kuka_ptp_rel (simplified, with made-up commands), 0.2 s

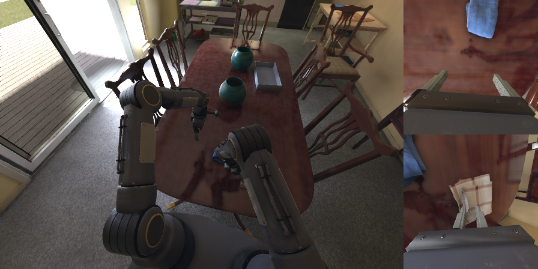R joints -40 84 -21 78 -31 54 55, 470 -68 772, 2 -57 -82, 3 -82 57, 20. L joints 10 58 14 70 -39 58 -67, 596 223 883, 0 0 -100, -100 -7 0, 110. Torso joints 570. Base. Camera 46 26 1577, 59 20 -78, 32 -95 0

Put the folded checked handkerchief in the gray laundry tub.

R: PTP_REL {A1 -1.15, A2 -2.18, A3 0.62, A4 0.54, A5 0.60, A6 1.60, A7 -0.45}
